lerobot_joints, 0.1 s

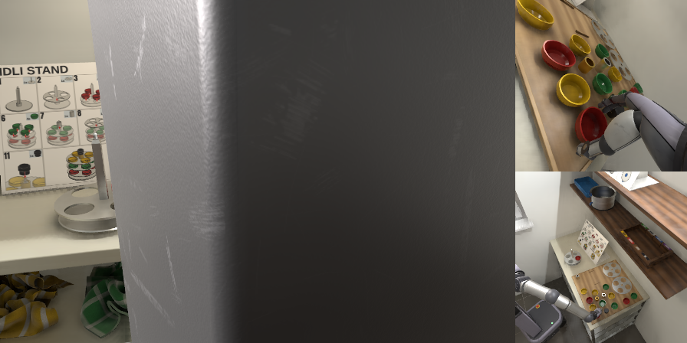R joints 140 67 -38 63 43 -40 -106, 340 -616 37, 0 0 -100, 100 0 0, 67, tips 13 0 104, 20 80 106, 5 79 106, -8 34 55. Torso joints 796. Base. Camera -207 143 384, 79 -50 -35, -54 -84 0
{"j1.pos": 139.5, "j2.pos": 67.4, "j3.pos": -37.9, "j4.pos": 63.4, "j5.pos": 43.2, "j6.pos": -40.5, "j7.pos": -105.8, "grip.pos": 83, "thumb_x.pos": 12.5, "thumb_y.pos": -0.4, "thumb_z.pos": 104.3, "index_x.pos": 20.2, "index_y.pos": 79.5, "index_z.pos": 105.5, "middle_x.pos": 5.5, "middle_y.pos": 79.4, "middle_z.pos": 105.6, "ring_x.pos": -8.4, "ring_y.pos": 33.6, "ring_z.pos": 55.4, "t1.pos": 795.7, "forward.pos": 0.0, "left.pos": 0.0, "turn_left.pos": 0.0}

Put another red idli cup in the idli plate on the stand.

{"j1.pos": 139.5, "j2.pos": 67.5, "j3.pos": -37.9, "j4.pos": 63.4, "j5.pos": 43.2, "j6.pos": -40.4, "j7.pos": -105.9, "grip.pos": 72, "thumb_x.pos": 12.5, "thumb_y.pos": 5.6, "thumb_z.pos": 104.3, "index_x.pos": 20.2, "index_y.pos": 75.5, "index_z.pos": 105.5, "middle_x.pos": 5.5, "middle_y.pos": 76.2, "middle_z.pos": 105.6, "ring_x.pos": -8.4, "ring_y.pos": 33.4, "ring_z.pos": 54.9, "t1.pos": 795.7, "forward.pos": 0.0, "left.pos": 0.0, "turn_left.pos": 0.0}
